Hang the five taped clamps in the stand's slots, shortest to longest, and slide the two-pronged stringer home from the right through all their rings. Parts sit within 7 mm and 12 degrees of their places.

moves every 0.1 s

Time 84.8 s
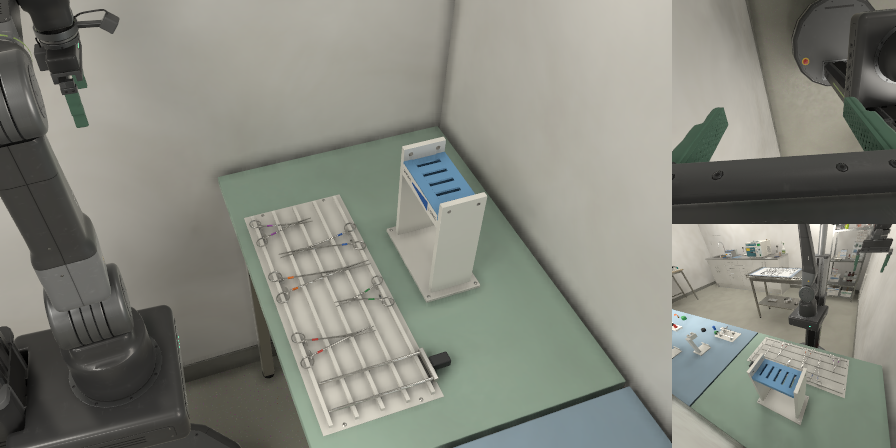C546 R386686501500600500527500404110e403618410

R501500499
B503504500
B510514500
B518523500
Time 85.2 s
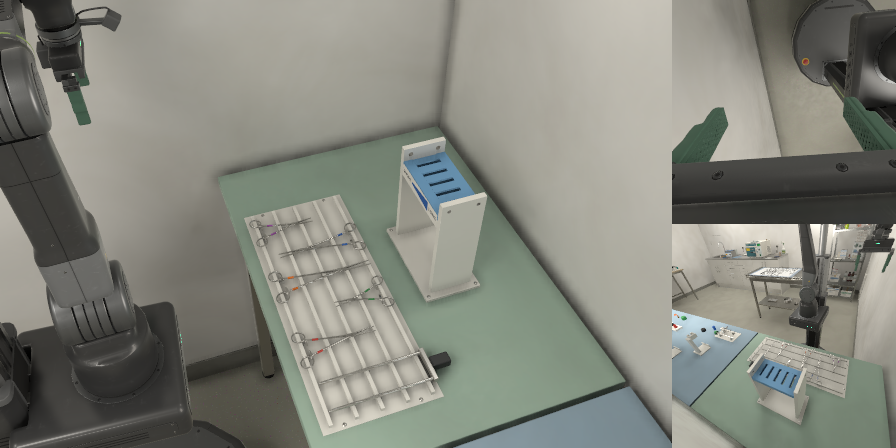C546 R388686504500600500527500404110e405618413

B520526500
B515519500
hold
hold
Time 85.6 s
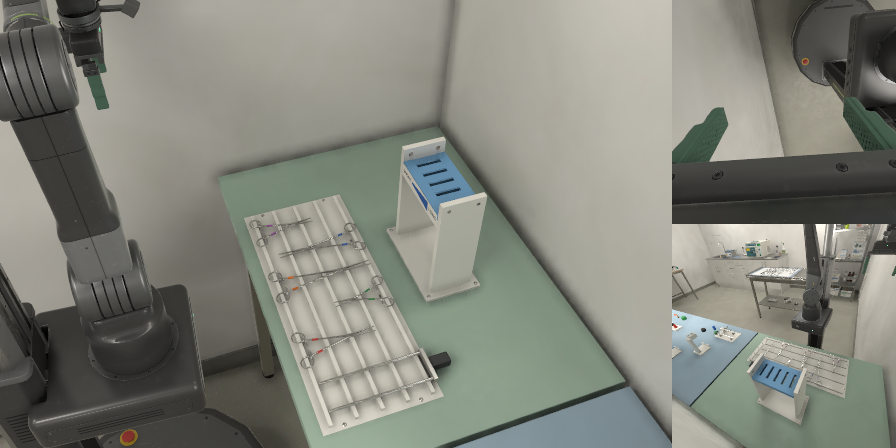C546 R392686513500600500527500404110e408618422

hold
hold
hold
R501500501
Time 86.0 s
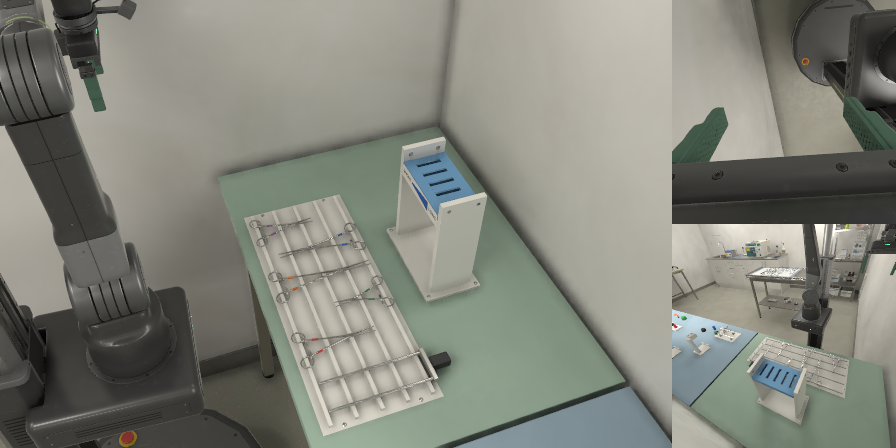C546 R391686512500600500527500404110e408618422

hold
hold
R506502498500500500487
R514506495
R526512492
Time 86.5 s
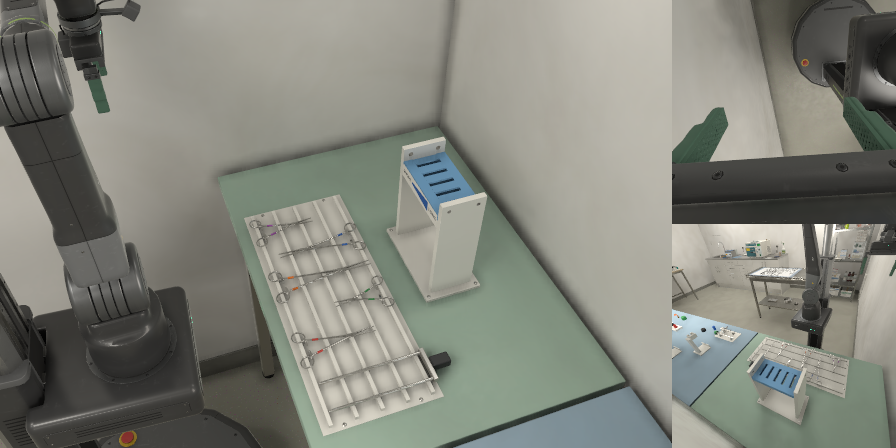C546 R394687512500600500527500404110e408618421

R536517489
R542520486
R546522485500499500500
R548523485
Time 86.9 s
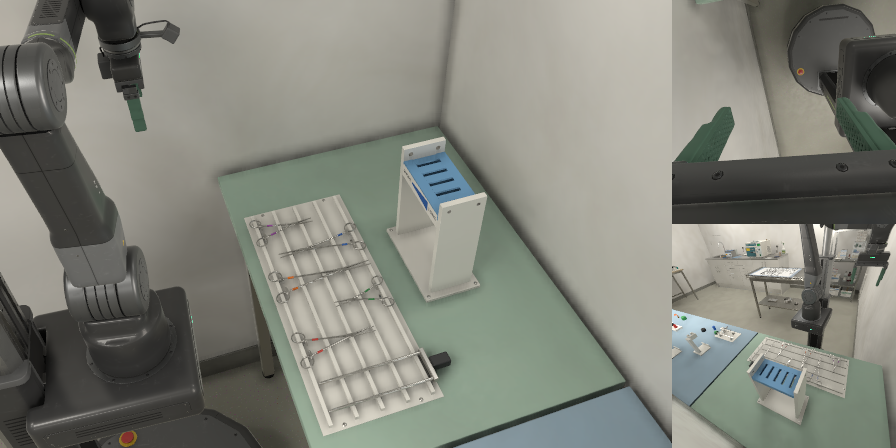C546 R408695507499600500527500404097e407619416

R548523485500499499500
R548523485
R548523485500499499500
R548523486
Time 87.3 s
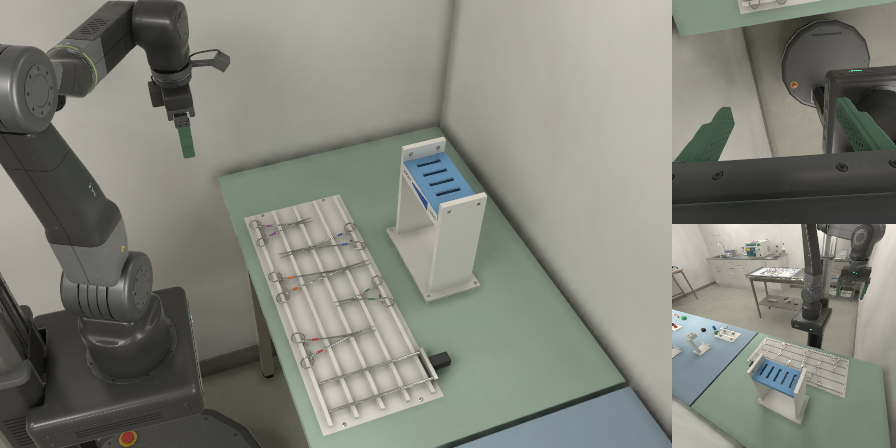C546 R432706500499600500529500404097e402619418

R548523486
R548523486500499499500
R548523485
R548523485500499499500
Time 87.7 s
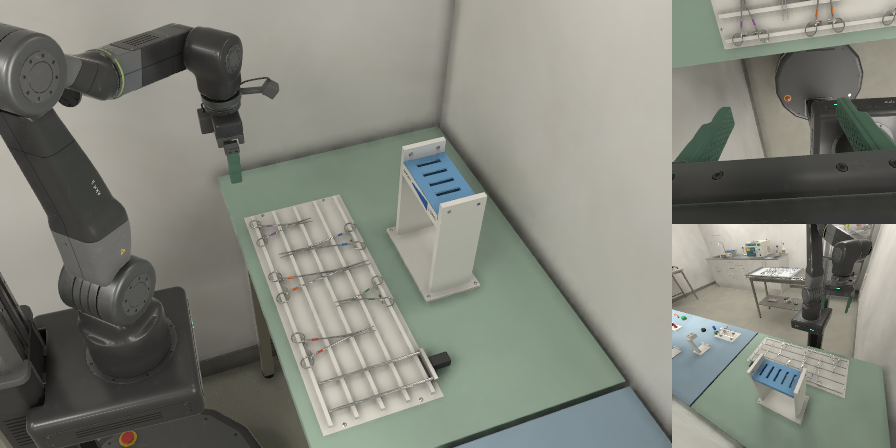C546 R453716494499600500530500405097e403618428

R548523485
R548523486
R548523486500499499500
R548523485
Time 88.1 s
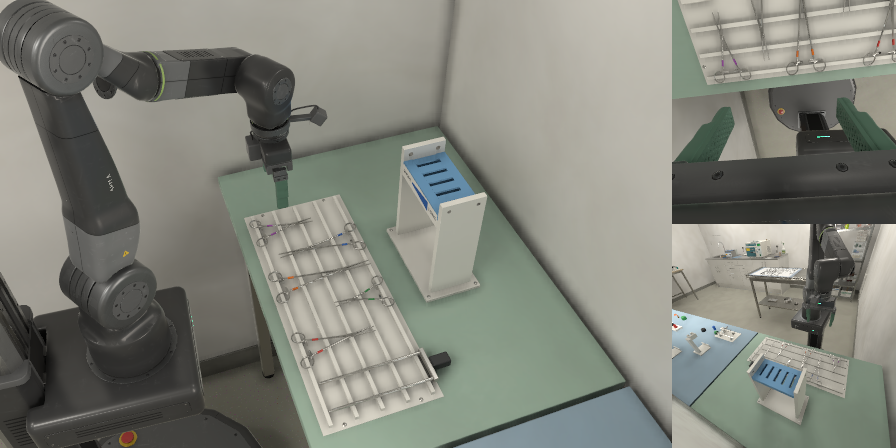C546 R473727489499600501531501405097e412619440

R548524485499499499500
R547525486499499499500
R546526487500499499500
R545528486
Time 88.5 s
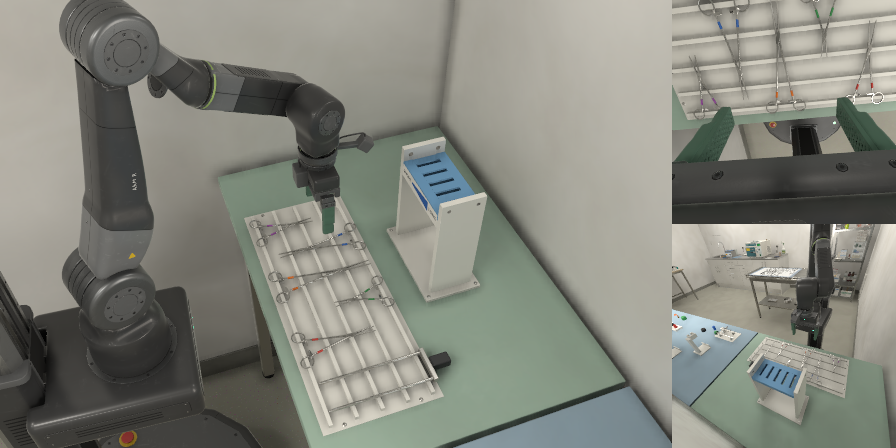C546 R491736483499600500532500405097e428622450

R544530486500499499500
R542533488
R539536489
R534540490
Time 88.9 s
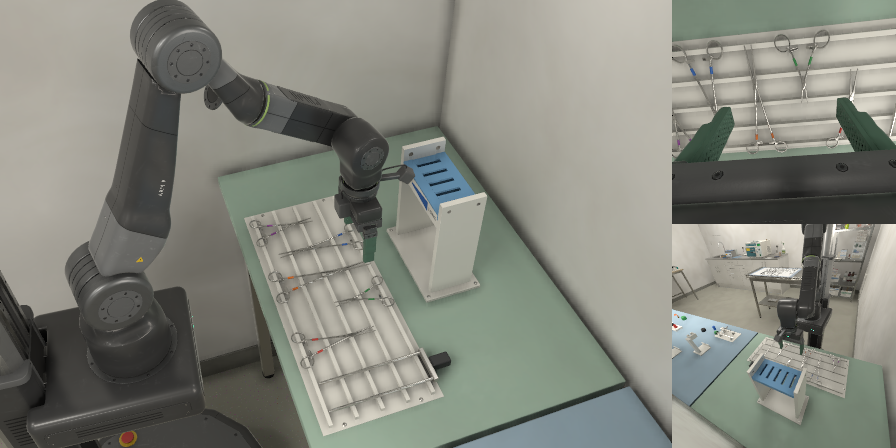C546 R512752477499600500533501406097e448630457

R529543491
R522543493
R515540495
R507530498
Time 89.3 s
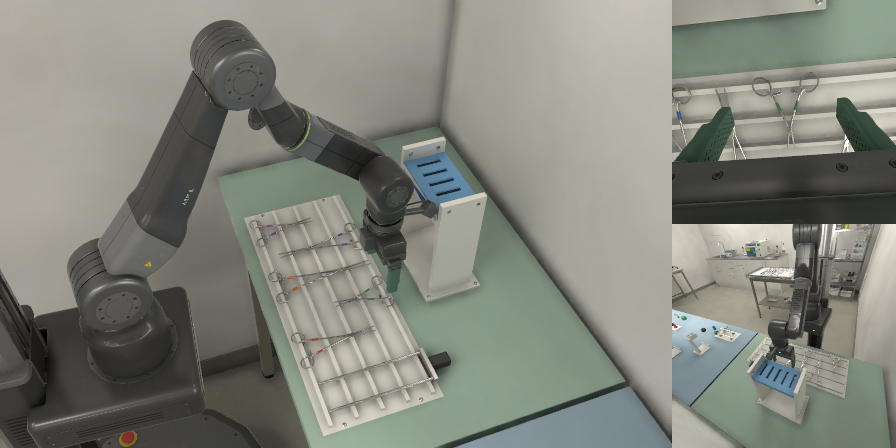C546 R522769475499600500533500406097e464641462

R502519499
R500508499
hold
hold
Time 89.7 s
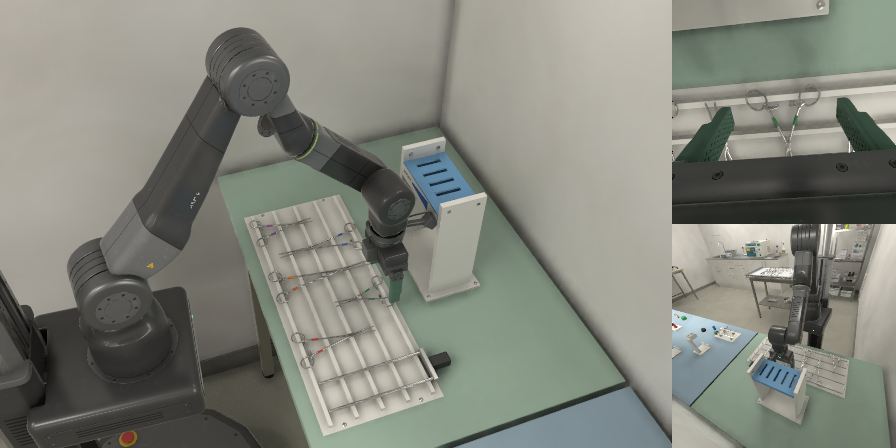C546 R524776474500600500533500406097e468644464

hold
hold
R498499500
hold
hold
R499499499
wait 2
R499505499500499500500
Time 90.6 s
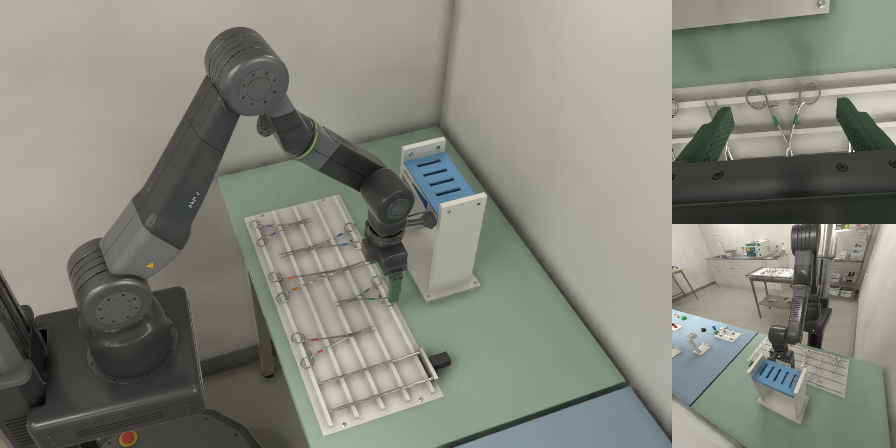C546 R523776474500600500533500406097e467644464

R499512500
R499517500
R499518500
R499514499500499500500
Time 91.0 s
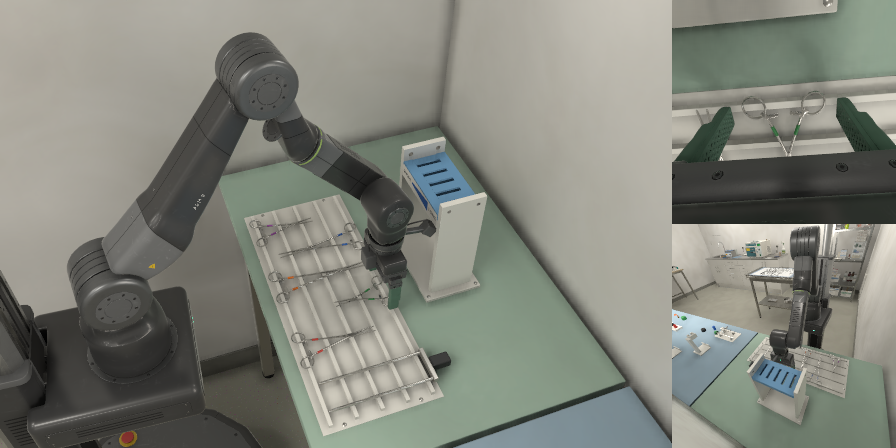C546 R523783474500600500534500406097e471648466

R499508499
R499503500
hold
hold
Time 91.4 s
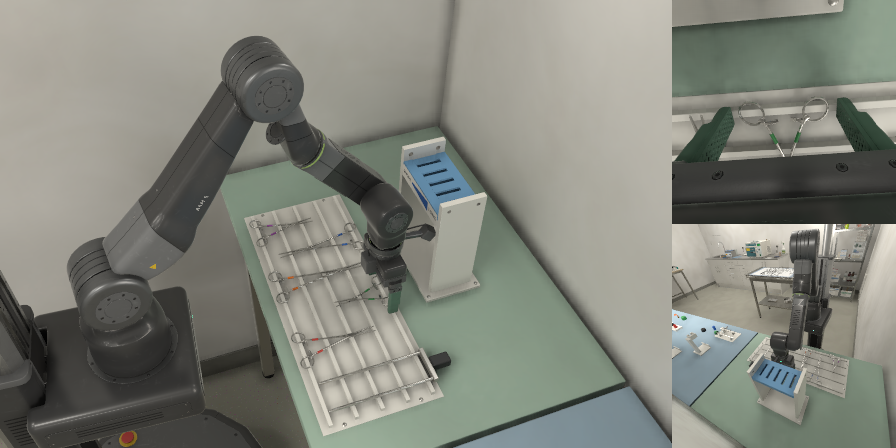C546 R523785474500600500535500406097e472649466

R499500499500500500497
hold
hold
hold
R499500500500500500497
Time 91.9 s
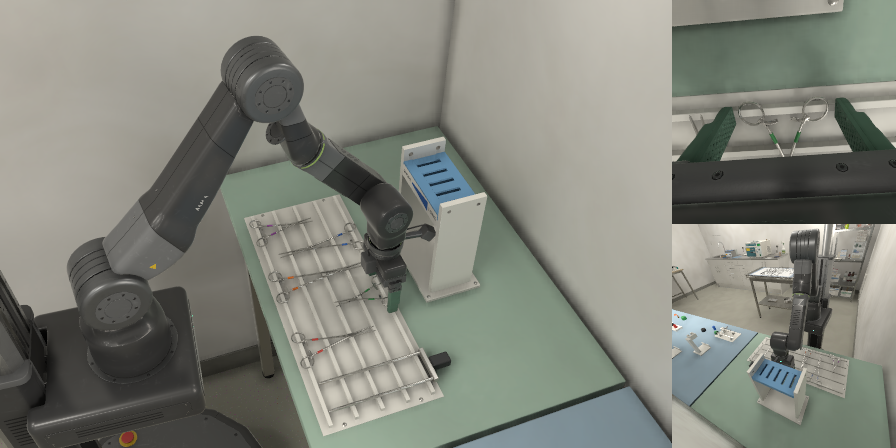C546 R523785474500600500535500406091e472649466

hold
R500500500500500500497
hold
R500500499500500500497
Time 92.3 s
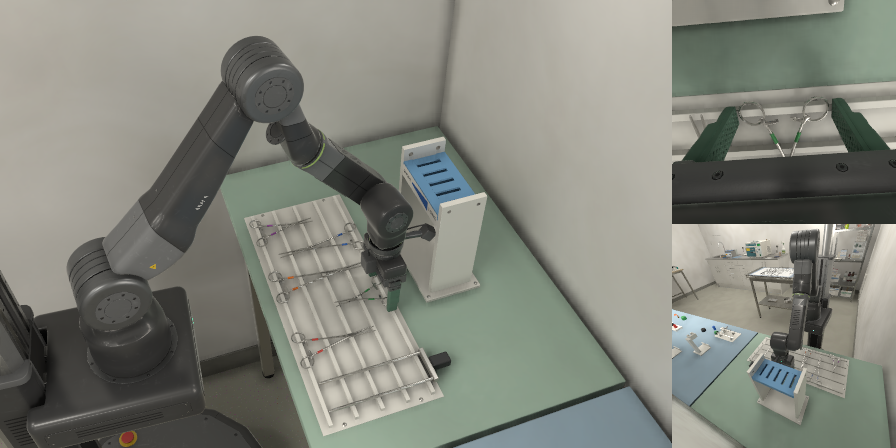C546 R523785474500600500535500406085e472649466

hold
R499500499500501499497
hold
R499500500500500500500
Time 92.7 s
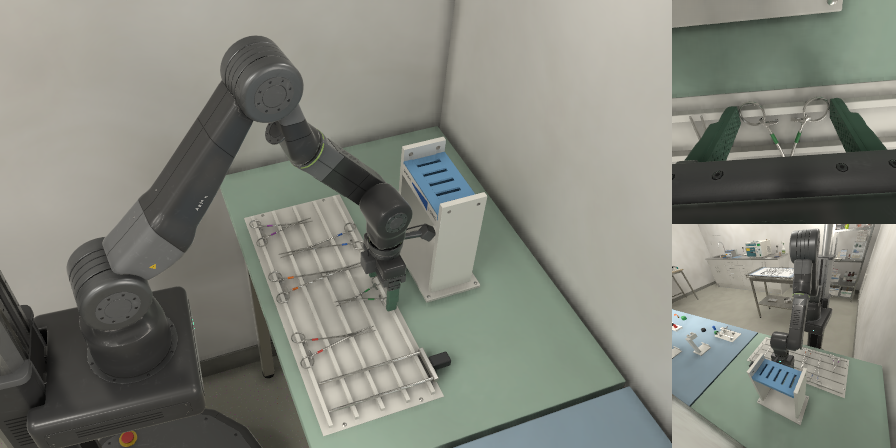C546 R523785474500600500534500406085e472649466

hold
hold
R499493499500500500496
R498485499500500500509
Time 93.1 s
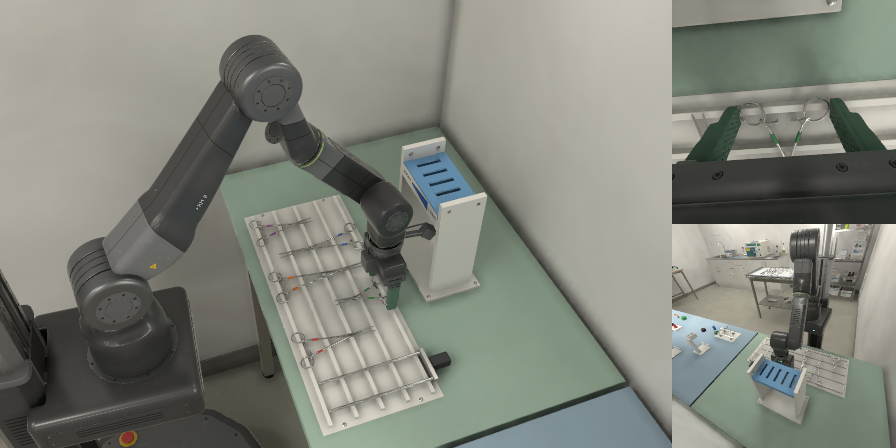C546 R523784474500600500534500406084e472649466

R495471498
R492460498500499500500
R490452500501497500500
R490450503501495499500
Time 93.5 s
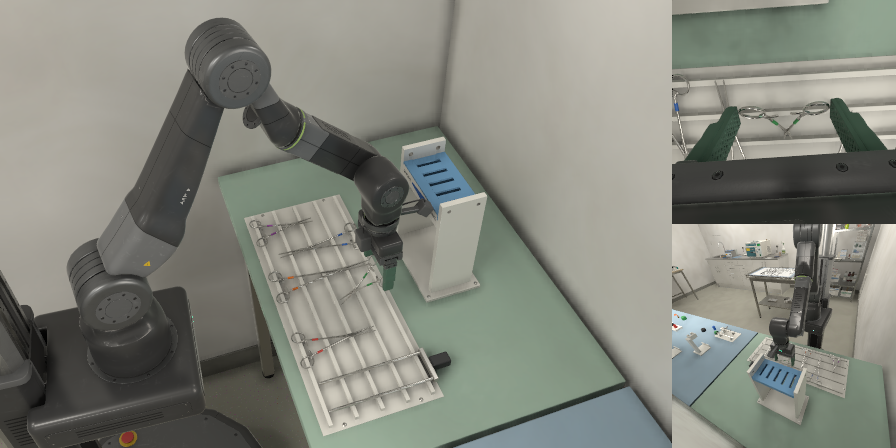C546 R520765474500600501537501407085e461639461

R493454507502489499509
R497459510503484499500
R499463511504482499500
R499464510504482498500
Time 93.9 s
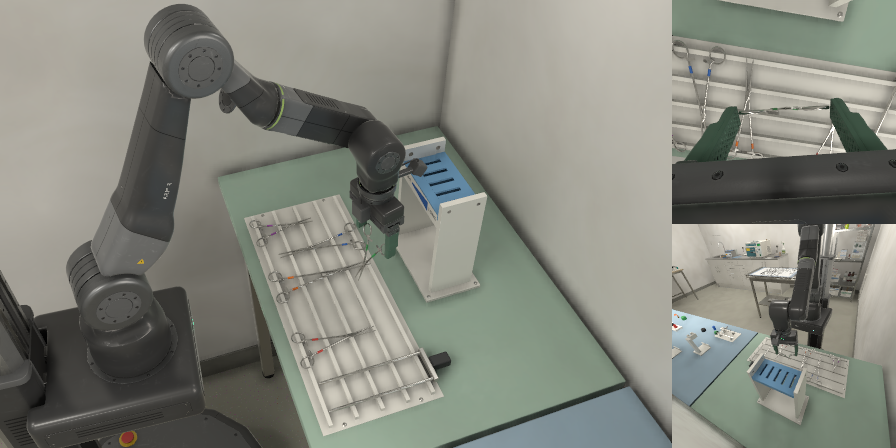C546 R518748479502600506558504419085e450631456

R499464510504482498500
R499464511505482498500
R499465511505482498500
R499465510504482498500
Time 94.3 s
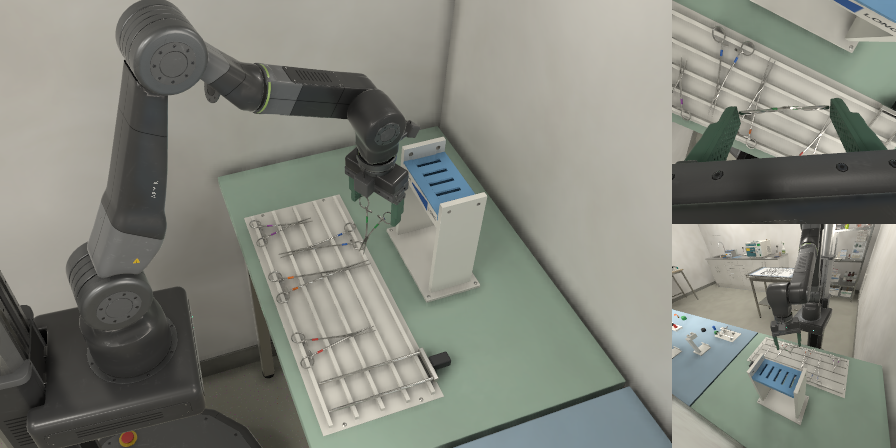C546 R518732483502599513578506438085e442627452

R500464510504482498500
R500464511504482498500
R501465512504482498500
R503466513504482498500
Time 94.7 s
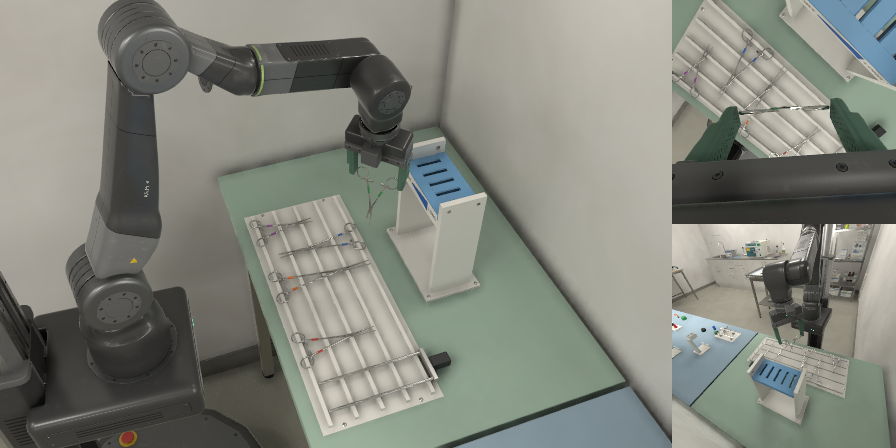C546 R519717489501598519593507463085e437625450

R506467514504482498500
R509468516504482499500
R512470518504482499500
R515473518504482498500
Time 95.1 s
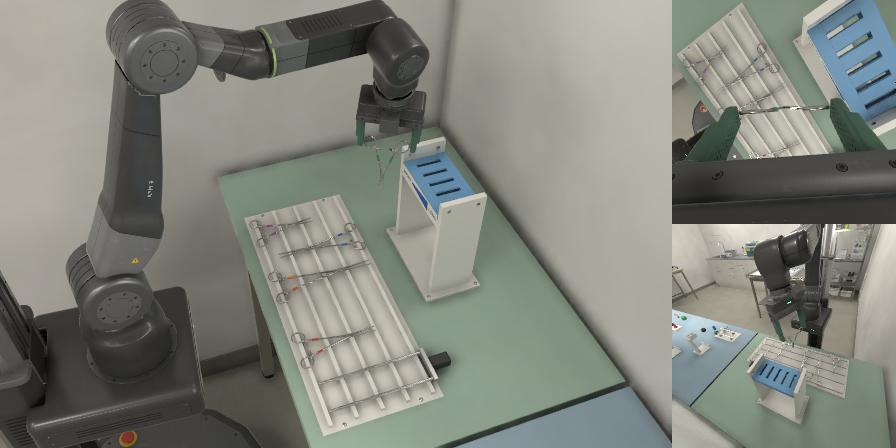C546 R524703496497597525599506490085e439625451

R518477519504482498500
R522480520505483498500
R525485521505483498500
R526489521504482498500
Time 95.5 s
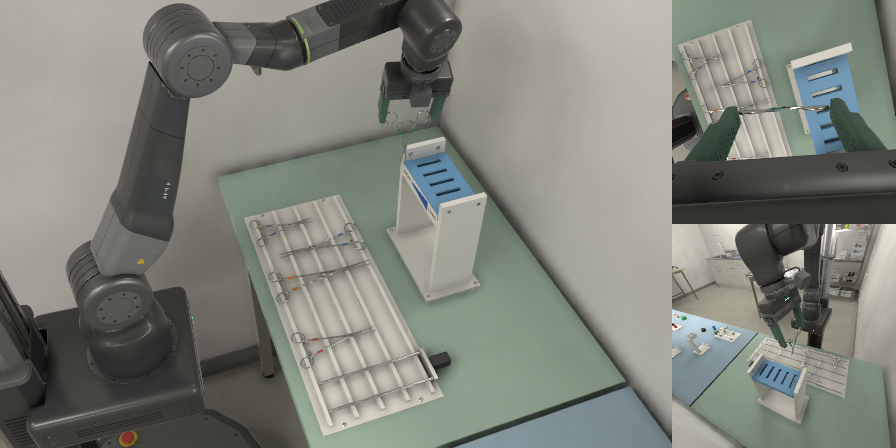C546 R534695506492595529598503518085e449631456

R528493521504484498500
R528496520504487498500
R522499515502492499500
R514500509501497499500
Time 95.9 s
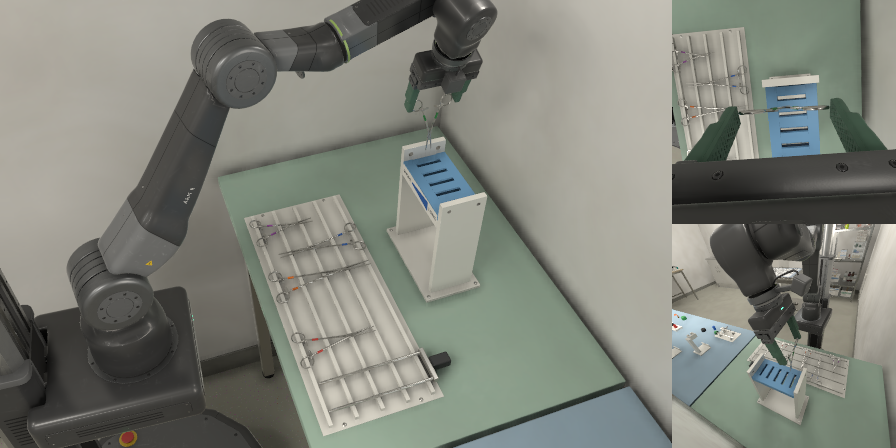C546 R544694513488594531594501534085e463641464

R506499504
hold
hold
hold
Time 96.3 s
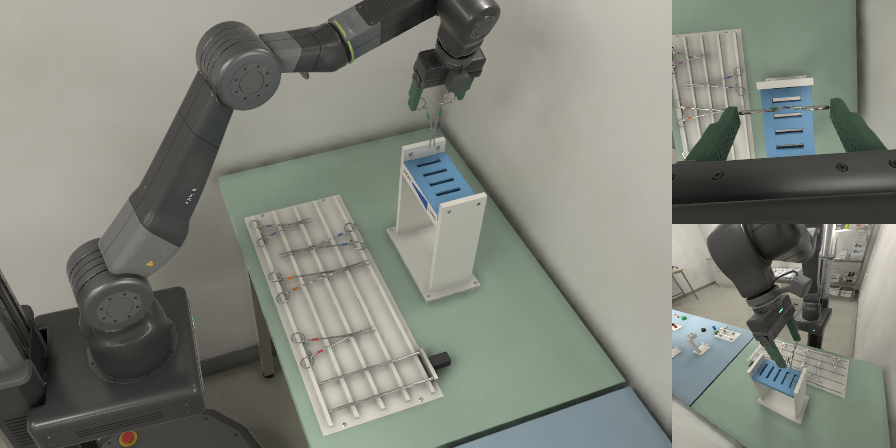C546 R546694514489594531594500534085e464642464

R499506500502500501500
R500512501503500501500
R500518498505500502500
R500521496506500502500
